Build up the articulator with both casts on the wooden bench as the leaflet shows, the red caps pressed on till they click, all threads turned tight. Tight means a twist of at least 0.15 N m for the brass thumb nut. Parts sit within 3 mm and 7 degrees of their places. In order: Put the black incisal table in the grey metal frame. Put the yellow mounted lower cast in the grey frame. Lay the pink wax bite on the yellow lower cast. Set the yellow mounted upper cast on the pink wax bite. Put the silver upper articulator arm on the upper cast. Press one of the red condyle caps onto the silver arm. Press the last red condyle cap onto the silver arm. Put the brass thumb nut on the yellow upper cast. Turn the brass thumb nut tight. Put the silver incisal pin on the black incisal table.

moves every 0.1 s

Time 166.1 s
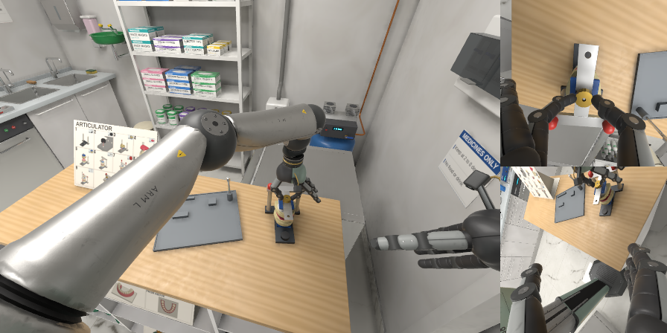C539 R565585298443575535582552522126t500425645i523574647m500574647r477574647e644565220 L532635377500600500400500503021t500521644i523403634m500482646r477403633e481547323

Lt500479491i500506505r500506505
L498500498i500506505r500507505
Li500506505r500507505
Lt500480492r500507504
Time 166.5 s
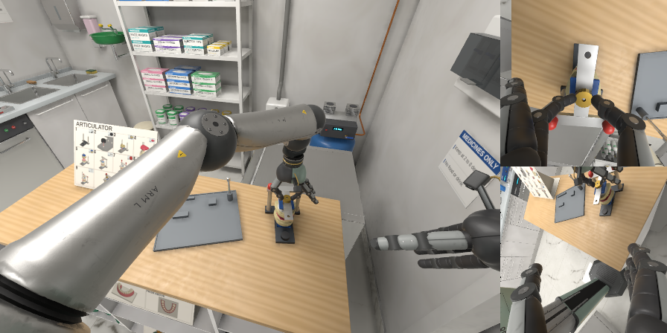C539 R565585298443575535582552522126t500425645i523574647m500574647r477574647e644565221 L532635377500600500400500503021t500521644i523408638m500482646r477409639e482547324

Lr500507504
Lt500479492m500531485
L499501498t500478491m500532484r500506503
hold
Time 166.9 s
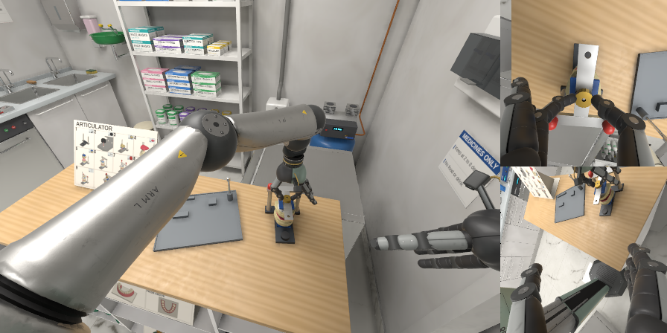C539 R565585298443575535582552522126t500425645i523574647m500574647r477574647e644565221 L532635377500600500400500503021t500521644i523413641m500482646r477418643e482547323

L498502498500513500500
L498502498500531500500i500499499r500504501
L499502498500542500500
L499502498500545499500
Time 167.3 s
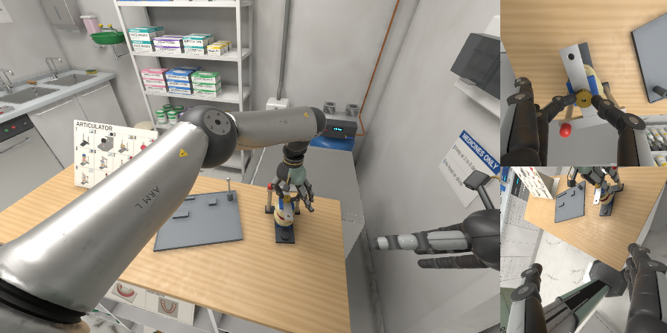C539 R565585298443575535582552522126t500425645i523574647m500574647r477574647e644565221 L532635377500600500408500540021t500521644i523415642m500482646r477422645e482545323

L498502498500545499500
L498502498500545500500
L499502498500545500500
L499502498500546500500
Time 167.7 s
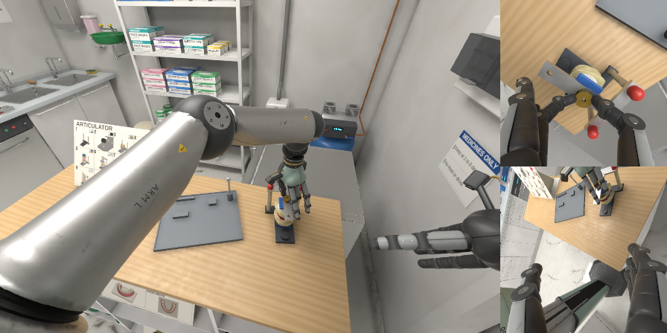C539 R565585298443575535582552522126t500425645i523574647m500574647r477574647e644565221 L532635377500600500460500591021t500521644i523416643m500482646r477423645e481541323

L499502498500546500500
L499502498500545500500
L499503498500545500500
L499503497500546500500
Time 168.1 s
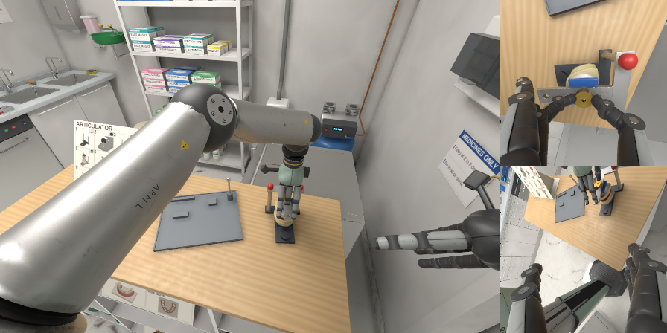C539 R565585298443575535582552522126t500425645i523574647m500574647r477574647e644565221 L532635377499600501525499597021t500521644i523416643m500482646r477423645e482536321

L499502497500545500500
L499503497500545500500
L499503498501545500500
L499503497501545501500
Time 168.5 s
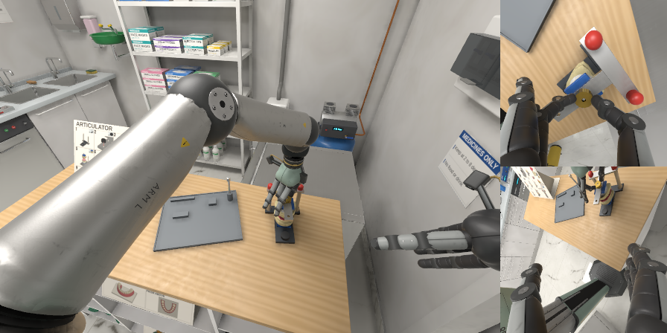C539 R565585298443575535582552522126t500425645i523574647m500574647r477574647e644565221 L532635377500600503580499560021t500521644i523416643m500482646r477423645e482533320

L498503497500545501500
L499503497500545501500
L499503497501546501500
L499503497501535500500
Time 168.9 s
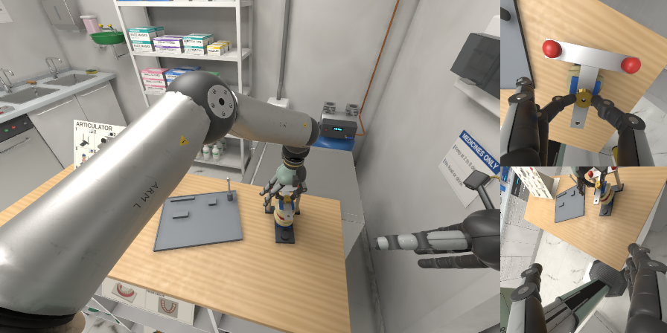C539 R565585298443575535582552522126t500425645i523574647m500574647r477574647e644565221 L532635377500600504600500499021t500520644i523416643m500482646r477423645e482532320

L498503497500518500500
hold
hold
L499499498t500483494i500496498m500525489
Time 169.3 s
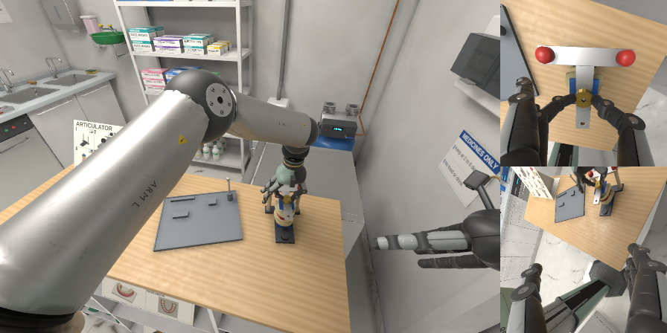C539 R565585298443575535582552522126t500425645i523574647m500574647r477574647e644565221 L532635377500600505600500491021t500520644i523416643m500482646r477423645e482531320

Lt500494498i500499499m500509497
L498500498t500501500i500501500m500501500
L498500498499500500500m500499500
L498500498497500500500t500501500
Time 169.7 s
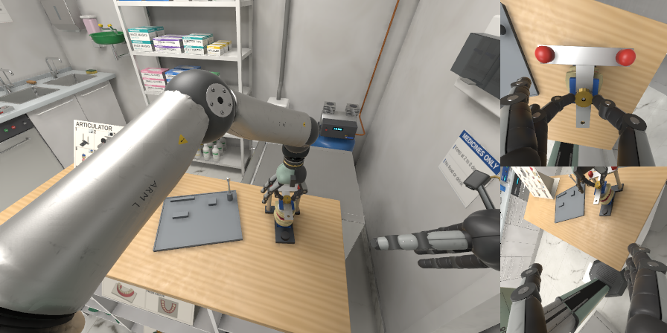C539 R565585298443575535582552522126t500425645i523574647m500574647r477574647e644565221 L532635377500600503600500491025t500522644i523416643m500479647r477423645e482531320

L498500499496496500500i500499500e505517503
L499499500497478500500t500503500i500496498m500497500r500495498e502526506
L499499500499459500500t500507500i500492495m500493500r500490495e503531506
L498499499500450500500i500493495m500493499r500484491e504531504
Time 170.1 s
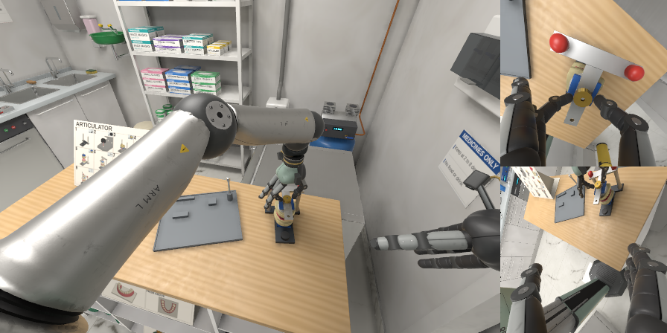C539 R565585298443575535582552522126t500425645i523574647m500574647r477574647e644565220 L533635377500600499595500532034t500526645i523412641m500475647r477416642e482540322

L498499498500449501500i500488491m500495500r500484490
L497500497500449501500t500502500m500499500r500487491
L498500497500448501500i500493494r500491493e507510497
L498499498500448501500i500496497
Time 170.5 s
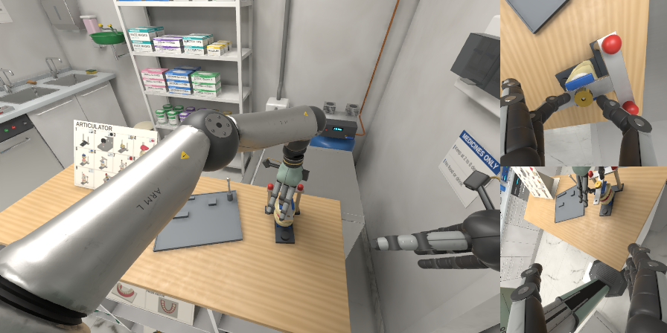C539 R565585298443575535582552522126t500425645i523574647m500574647r477574647e644565220 L533635377500600499545501589039t500529645i523405635m500472646r477400631e482547323

L498499499500449501500i500496496r500497497e507504497
L498500498500448501500
L498499498501449501500r500499499e503502499
L498500497501448501500i500496496r500499500e501499500
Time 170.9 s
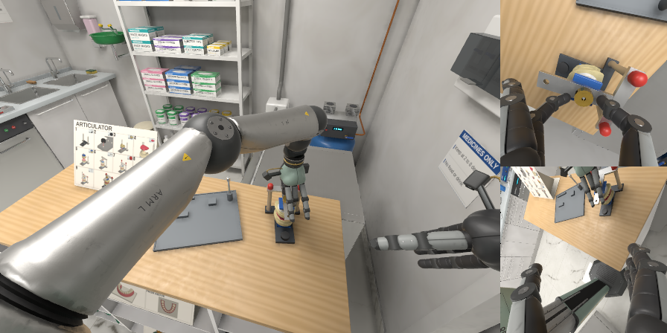C539 R565585298443575535582552522126t500425645i523574647m500574647r477574647e644565220 L533635377499600500469500595039t500529645i523404635m500472646r477398629e483548323

L497498498500448501500r500500501e503500500
L498499498500448500500r500500501e504504499
L498500498500448500500e503505499
L498500498500448500500e503503498
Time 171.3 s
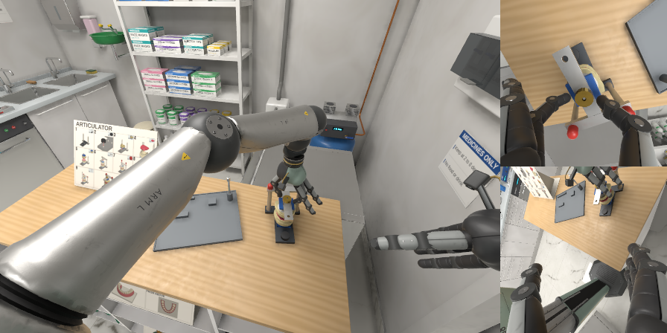C539 R565585298443575535582552522126t500425645i523574647m500574647r477574647e644565221 L533635377500600499411500546039t500529645i523404635m500472646r477399631e483548323

L497499498500452501500r500499498e505502498
L498498498500470501500
L498499498500489500500r500497497
hold
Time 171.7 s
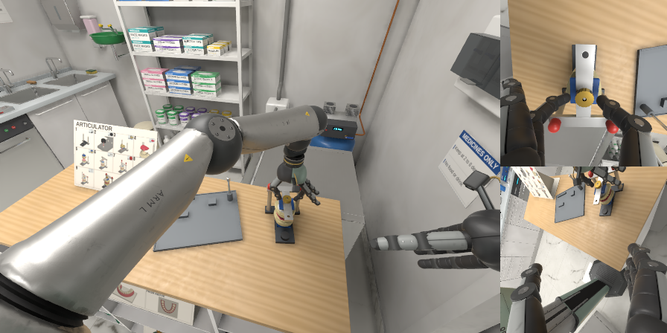C539 R565585298443575535582552522126t500425645i523574647m500574647r477574647e644565220 L533635377500600499401500510039t500529645i523404635m500472646r477401632e484548322

hold
L497498497501501499500t500499500i500493494m500501500r500497497
Lt500495500m500505500
L497498497t500492500m500508500
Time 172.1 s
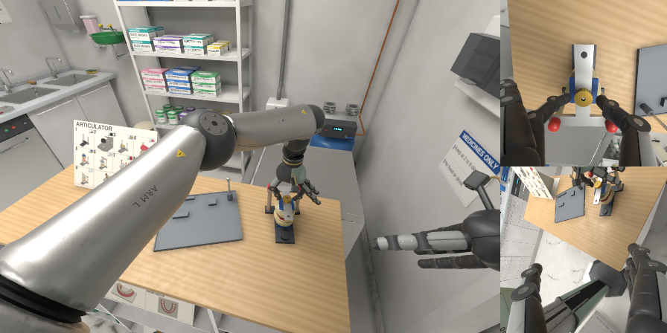C539 R565585298443575535582552522126t500425645i523574647m500574647r477574647e644565220 L532635377500600500401500511034t500527645i523400632m500475646r477401632e481547324

Lr500497497
Lt500495499i500498498m500508498r500498498
Lt500490497i500502502m500517494r500501501
Lt500483494i500505504m500526489r500503502
Lt500481492i500506505m500528487r500505504
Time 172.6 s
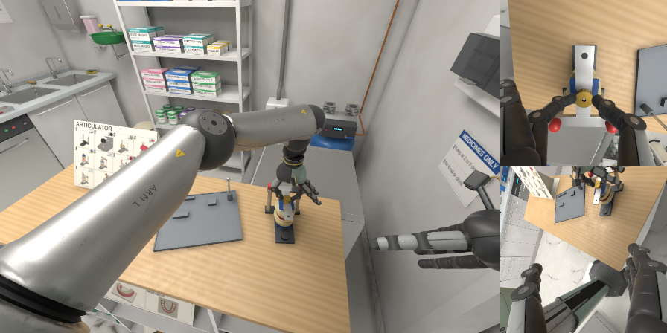C539 R565585298443575535582552522126t500425645i523574647m500574647r477574647e644565220 L532635377500600500401500511022t500521644i523402633m500482646r477403634e481547324

Lt500480492i500507505m500529487r500506504
L498501498t500480492i500506505r500507505
Li500505503r500506504
Li500504503m500529486r500506504
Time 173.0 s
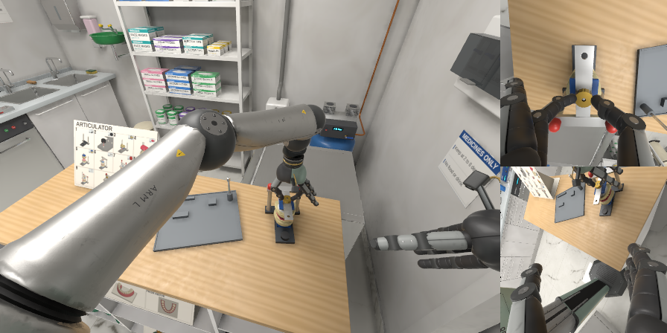C539 R565585298443575535582552522126t500425645i523574647m500574647r477574647e644565221 L532635377500600500401500511020t500520644i523410639m500482646r477410639e481547324

hold
hold
Lt500479492i500498499m500531485r500502501
L498502498
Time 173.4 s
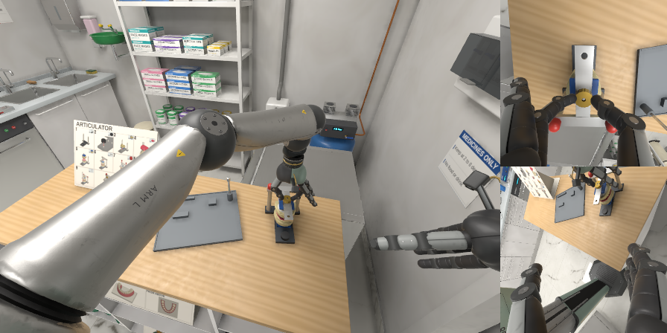C539 R565585298443575535582552522126t500425645i523574647m500574647r477574647e644565221 L532635377500600500401500511020t500520644i523412641m500482646r477415642e481547324

L498502498501510500500
L498502498501528500500t500479491m500532484r500502501
L498502499500541500500
L498503499499546500500
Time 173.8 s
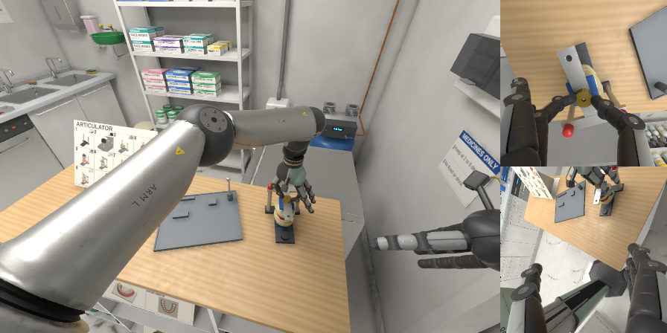C539 R565585298443575535582552522126t500425645i523574647m500574647r477574647e644565221 L532635377500600501415500552020t500520644i523412641m500482646r477417643e481545324

L498502498500546500500
L499502498500545499500
L499503498499545499500
L499503498500546500500
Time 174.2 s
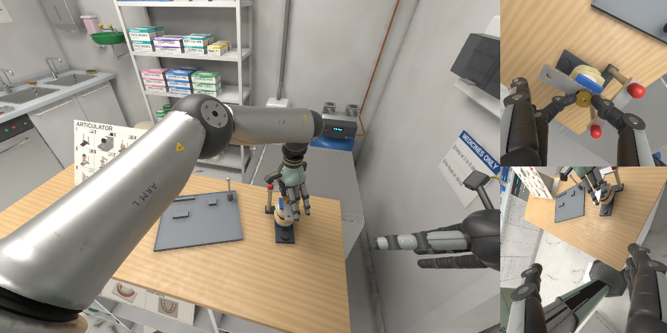C539 R565585298443575535582552522126t500425645i523574647m500574647r477574647e644565221 L532635377500600501466500594020t500520644i523412641m500482646r477417643e481541323

L499502498500546500500
L499502497500546501500
L499503497500546501500
L499503497500546501500
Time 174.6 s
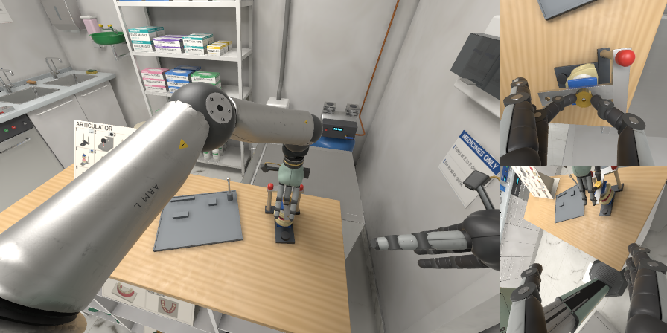C539 R565585298443575535582552522126t500425645i523574647m500574647r477574647e644565221 L532635377499600502533499594020t500520644i523412641m500482646r477417643e482536321

L499502497500546500500
L499503497500546500500
L499503497500546501500
L499503497500546501500
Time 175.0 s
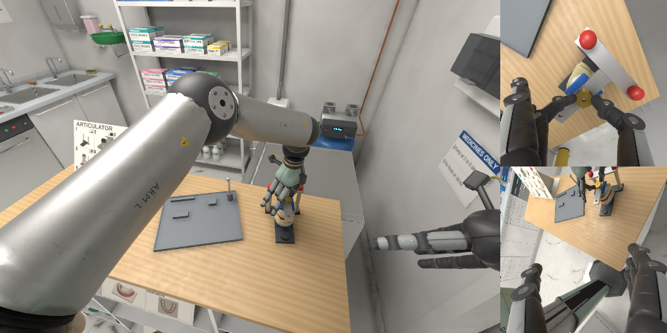C539 R565585298443575535582552522126t500425645i523574647m500574647r477574647e644565221 L532635377499600503585499553020t500520644i523412641m500482646r477417643e482532320

L499503497500546501500
L499503496501546501500
L499503496501542501500
L499503497500526500500
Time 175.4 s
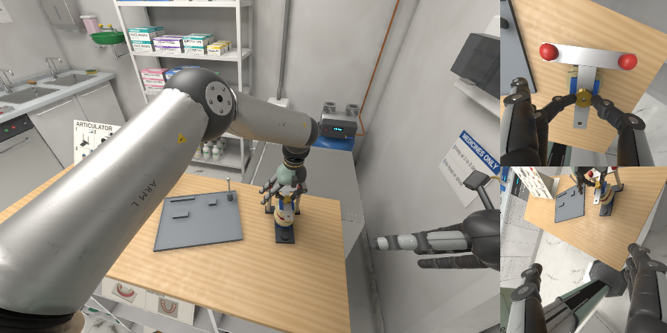C539 R565585298443575535582552522126t500425645i523574647m500574647r477574647e644565221 L533635377500600506600500494020t500520644i523412641m500482646r477417643e482531320

hold
Lr500501500
hold
L499499499500500500500t500485494m500523490
L499499498t500496499i500499500m500507498r500499500
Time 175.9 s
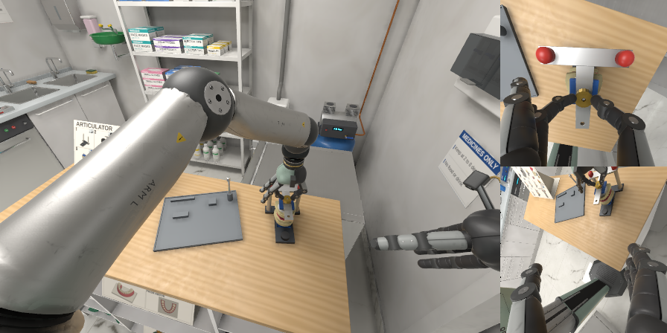C539 R565585298443575535582552522126t500425645i523574647m500574647r477574647e644565221 L533635377501600505600500491020t500520644i523412641m500482646r477418643e481531320

L499500496499501500500t500501500m500499500
hold
Lt500501500i500500501
L498501498497500501500t500501500i500502501m500500499
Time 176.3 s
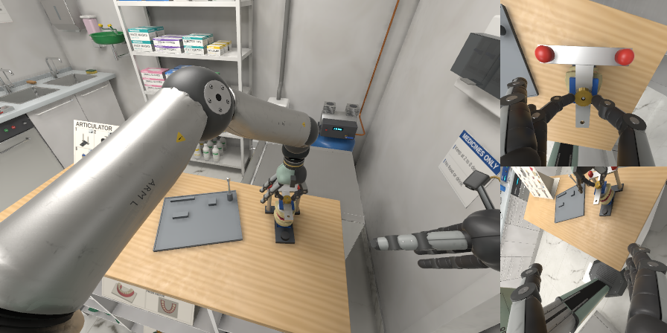C539 R565585298443575535582552522126t500425645i523574647m500574647r477574647e644565220 L533635377500600505600500490024t500521644i523412640m500479646r477417643e481530320

L499502499495495501500t500504500i500501500m500498500e508523503
L500501500497476500500t500507500i500494496m500494500r500493495e505531506
L499500500499457500500t500507500m500493500r500487491e504535506
L497499499500448500500t500504500i500486489m500494500r500485490
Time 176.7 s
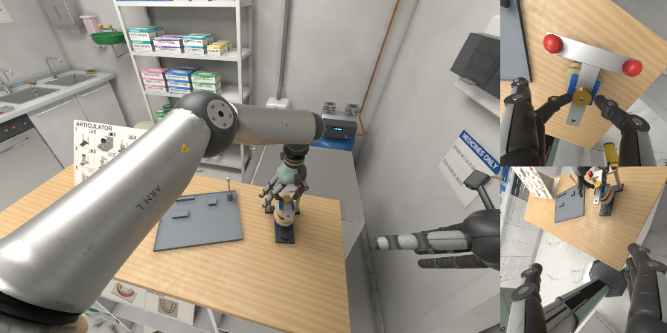C539 R565585298443575535582552522126t500425645i523574647m500574647r477574647e644565221 L533635377500600500599500515033t500526644i523413641m500475646r477414641e482541322

L497500498500447501500t500502501i500492494m500498501r500488491
L498499498500447501500i500495496r500493494
L498499497500448501500i500496497r500497497
L498499498501448501500i500496497m500501500r500498498e506507497
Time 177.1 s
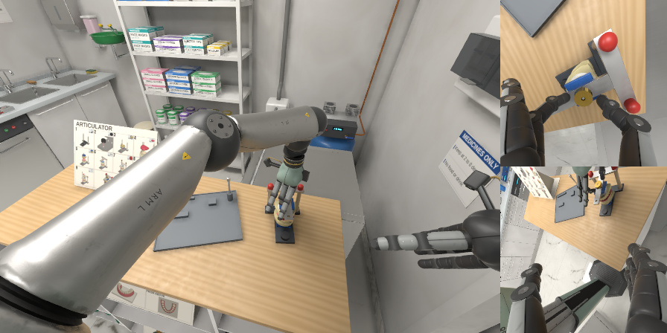C539 R565585298443575535582552522126t500425645i523574647m500574647r477574647e644565220 L533635377500600499550501587040t500529645i523404635m500472647r477402634e483548323

L498500498501448501500i500496497r500495496e505504497
L498499498500448501500i500496496e506503499
L498500498500447500500i500496496r500496496e504502498
L498498499501448500500r500497497e502502499
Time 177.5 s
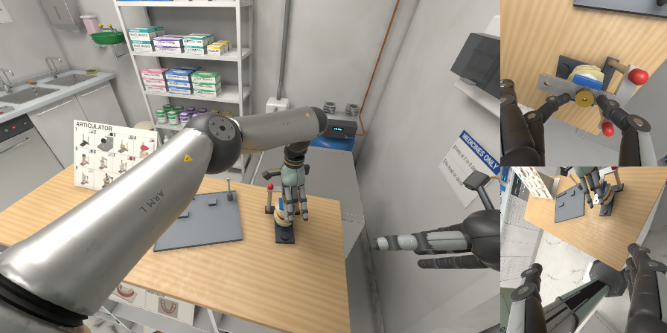C539 R565585298443575535582552522126t500425645i523574647m500574647r477574647e644565220 L533636377499600499473501596039t500529645i523400631m500472647r477400631e484548322

L497499498501448501500r500497497e503502499
L498500497500448501500e505502499
L498499498500448500500e504504498
L498499499500447500500e504503498
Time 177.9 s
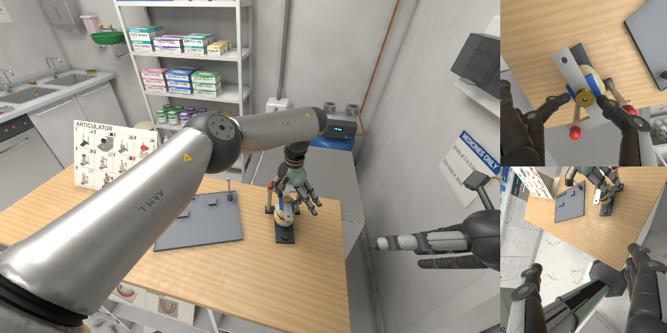C539 R565585298443575535582552522126t500425645i523574647m500574647r477574647e644565220 L533636377499600499413500549039t500529645i523398629m500472647r477400632e483548323

L497499498500452500500r500496496e503503497
L498499498501471500500
hold
L497499498500499500500
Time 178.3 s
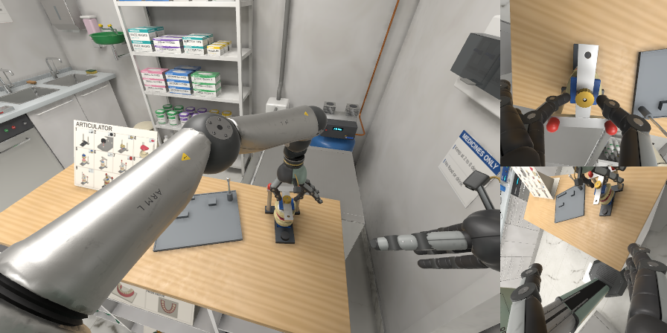C539 R565585298443575535582552522126t500425645i523574647m500574647r477574647e644565220 L533636377500600500400500506039t500529645i523398629m500472647r477400631e483548323

hold
hold
L498498497t500497500m500503500r500497498
L498497496t500494500m500506500
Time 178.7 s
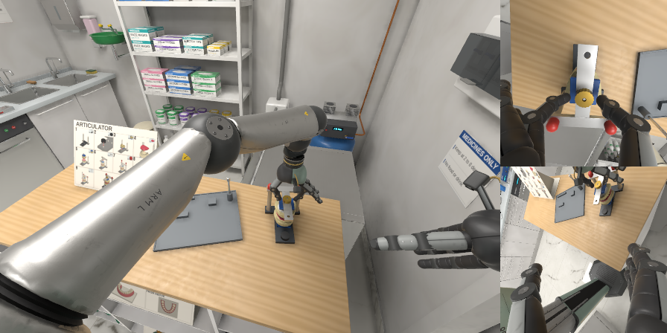C539 R565585298443575535582552522126t500425645i523574647m500574647r477574647e644565220 L533635377500600499400500506038t500529645i523398629m500473647r477399631e483548323

Lt500494500m500509500
Lt500494500m500505500
Lt500494500m500506500
Lt500499500m500506500
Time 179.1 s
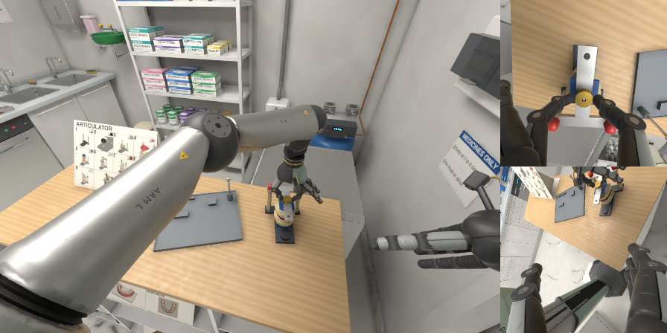C539 R565585298443575535582552522126t500425645i523574647m500574647r477574647e644565220 L533635376500600500400500506025t500522645i523398629m500480647r477398629e482548323

Lt500498499m500502499
Lt500491497i500502502m500513495r500503502
Lt500482493i500505504m500524489r500506505
Lt500477490i500506505m500531484r500506505
L498499499t500478491i500506505m500530485r500506505
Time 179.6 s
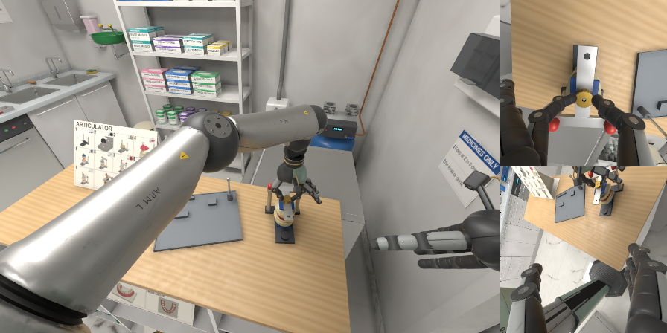C539 R565585298443575535582552522126t500425645i523574647m500574647r477574647e644565220 L533635376500600499400500506021t500521645i523402633m500482646r477402633e482548323

L498499500i500506505r500506505
L498500500i500507505m500530485r500507505
L498501499i500507504r500507504
L498502498i500507504r500507504
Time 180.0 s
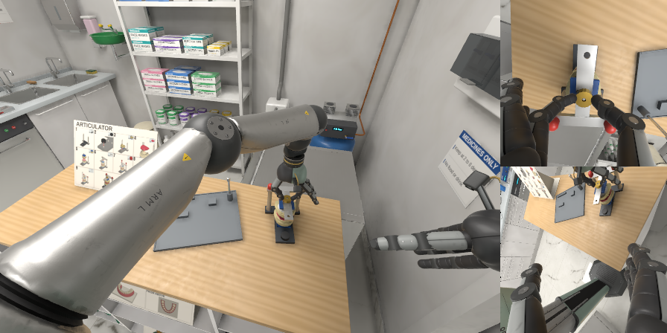C539 R565585298443575535582552522126t500425645i523574647m500574647r477574647e644565221 L533635377500600499400500506021t500521644i523410639m500482646r477410639e483548323

Li500507504r500507504
Li500507504r500507504
L498501499i500507504m500531485r500507503
Lt500478491i500506503m500532484r500505502
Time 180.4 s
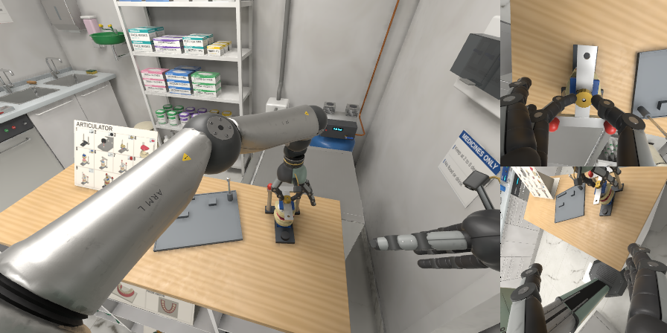C539 R565585298443575535582552522126t500425645i523574647m500574647r477574647e644565221 L533635377500600499400500506021t500521644i523417643m500482646r477418643e483548323

Lm500533483r500504502
L498502498501503500500
L498502498501519500500
L498502499500536499500
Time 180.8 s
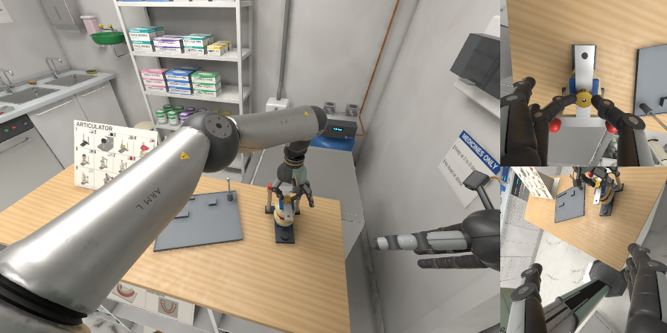C539 R565585298443575535582552522126t500425645i523574647m500574647r477574647e644565221 L533635377499600500401499517021t500521644i523422645m500482646r477422645e483547323

L498502499499544499500
L498502498499546500500
L498502498500546500500
L498503498500546499500
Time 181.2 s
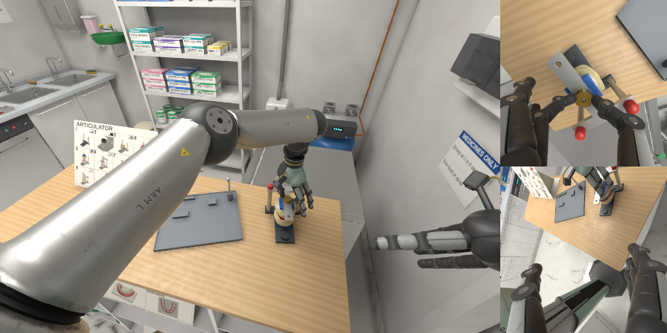C539 R565585298443575535582552522126t500425645i523574647m500574647r477574647e644565221 L532635377499600500433499574021t500521644i523422645m500482646r477423645e482543323

L499502498499546500500
L499502498499546500500
L499503498500547500500
L498503497500546500500
